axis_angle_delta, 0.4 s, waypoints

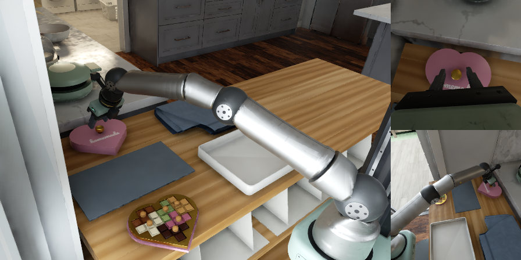R 341 -775 77, 13 -50 -86, -97 -25 0, 51. Base. Camera 741 166 695, -57 -62 -54, -76 64 6

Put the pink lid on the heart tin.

position: 0.0 0.0 -2.2
base: 0.0 0.0 0.0
